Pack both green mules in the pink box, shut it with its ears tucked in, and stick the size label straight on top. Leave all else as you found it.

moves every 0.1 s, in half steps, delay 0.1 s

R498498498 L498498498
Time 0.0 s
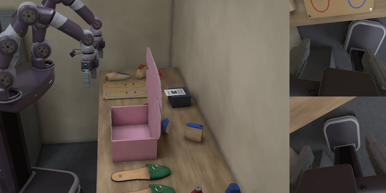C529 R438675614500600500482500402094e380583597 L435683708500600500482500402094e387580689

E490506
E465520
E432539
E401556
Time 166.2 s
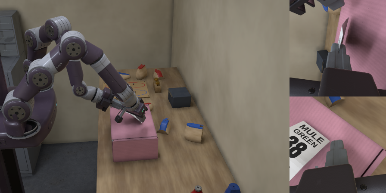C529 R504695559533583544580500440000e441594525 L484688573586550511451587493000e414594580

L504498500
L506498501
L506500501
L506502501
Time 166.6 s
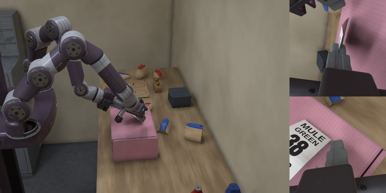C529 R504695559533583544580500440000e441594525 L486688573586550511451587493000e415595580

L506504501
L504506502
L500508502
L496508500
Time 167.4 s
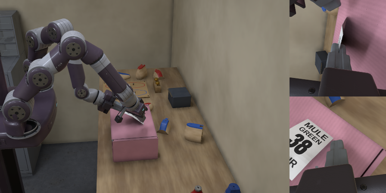C529 R504695559533583544580500440000e441594525 L485691573586550511451587493000e417597579

L490506499
L492506499
L492508499
L492508499
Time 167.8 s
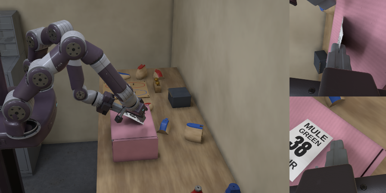C529 R504695559533583544580500440000e441594525 L484693573586550511451587493000e417599578

L492508499
L494510501
L494510501
L494510499
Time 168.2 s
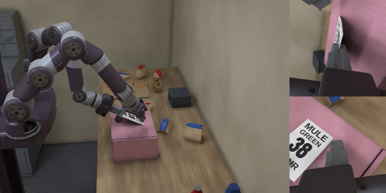C529 R504695559533583544580500440000e441594525 L483696573586550511451587493000e418600577

L494508499
L494508499
L494510499
L494510501
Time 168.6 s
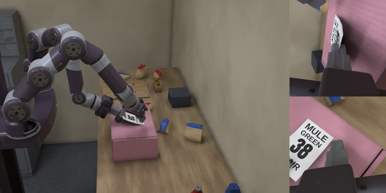C529 R504695559533583544580500440000e441594525 L482698572586550511451587493000e419602575

L494510501
L496508502
L496508500
L496508500
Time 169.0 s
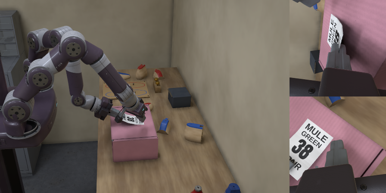C529 R504695559533583544580500440000e441594525 L482700573586550511451587493000e419604575

L496508500
L498506500
L498504500
hold
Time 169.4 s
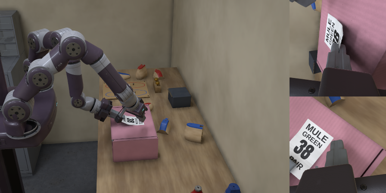C529 R504695559533583544580500440000e441594525 L482702572586550511451587493000e420605574

hold
R498498502
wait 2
R497498506
R497498512
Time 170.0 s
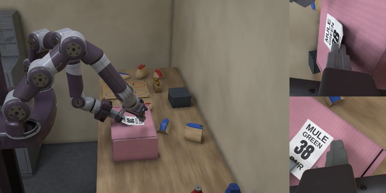C529 R504695560533583544580500440000e441594525 L481702572586550511451587493000e420606574

R498500518
R498502522
R497504528
R495506530
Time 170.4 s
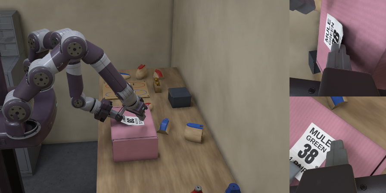C529 R504696564533583544580500440000e441595528 L481702572586550511451587493000e420606574

R495506530
R495506528
R495506528
R493508527
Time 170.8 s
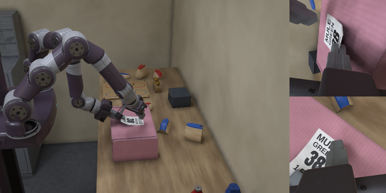C529 R504698570533583544580500440000e442596531 L481702572586550511451587493000e420606574

R493510529
R495512530
R495514526
R494514517
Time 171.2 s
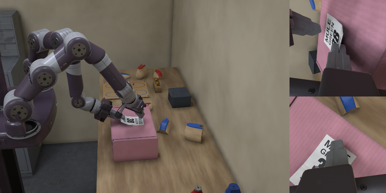C529 R503700576533583544580500440000e442598534 L481702572586550511451587493000e420606574

R497512510
R498510504
R498506500
R498502500
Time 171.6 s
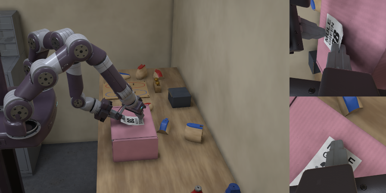C529 R503703577533583544580500440000e443600536 L481702572586550511451587493000e420606574

hold
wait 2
R498500500
R498502500
R498504500
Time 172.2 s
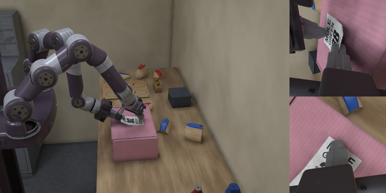C529 R503704577533583544580500440000e444601536 L481702572586550511451587493000e420606574

R496504500
R498504500
R498506500
R498508500
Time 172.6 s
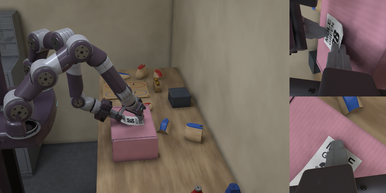C529 R503704577533583545580500440000e444601536 L481702572586550511451587493000e420606574

R498510502
hold
R498512502
hold
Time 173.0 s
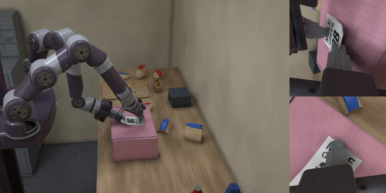C529 R503704577534583545580500440000e444601536 L481702572586550511451587494000e420606574

hold
L498500500500500500514
L498500500500500500510
hold
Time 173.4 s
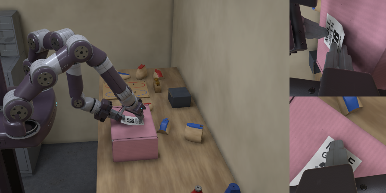C529 R503704577534583545580500440000e444601536 L481702572586550511451587494015e420606574

L500498502
L500498502
hold
hold
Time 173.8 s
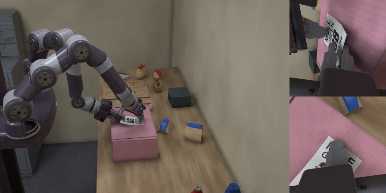C529 R503704577534583545580500440000e444601536 L481702572586550511451587494011e420606574

hold
hold
L502500502
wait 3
L498498500
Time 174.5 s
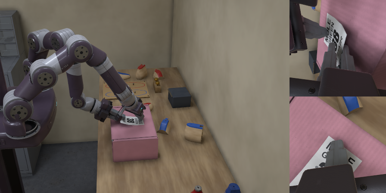C529 R503704577534583545580500440000e444601536 L482702573586550511451587494011e421606574

L496498500
L494500499
L492500501
L490500501
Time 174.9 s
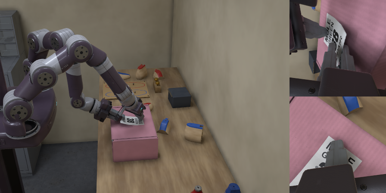C529 R503704577534583545580500440000e444601536 L481702572586550511451587494011e420606574

L488498499
L488498499
L488500501
L488500501
